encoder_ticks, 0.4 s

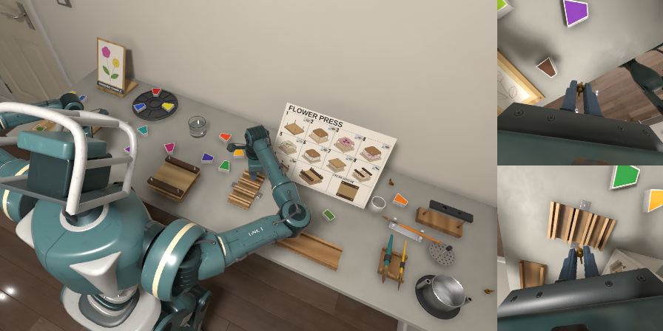R joints 79 41 -76 89 81 -96 -71, 513 -211 114, 1 -1 -100, 88 47 1, 14. L joints -21 99 15 118 95 -81 -14, 351 401 123, -1 0 -100, -70 -71 1, 14. Torso joints 410. Base. Camera -145 -451 1046, 58 23 -78, 42 -91 4
2945,2509,1181,3063,2968,953,1240,14,1805,3172,2223,3391,3127,1125,1884,14,410,0,0,2048

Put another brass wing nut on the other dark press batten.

2955,2354,1154,3089,2964,945,1337,0,1799,3178,2223,3391,3126,1129,1889,0,411,0,0,2048
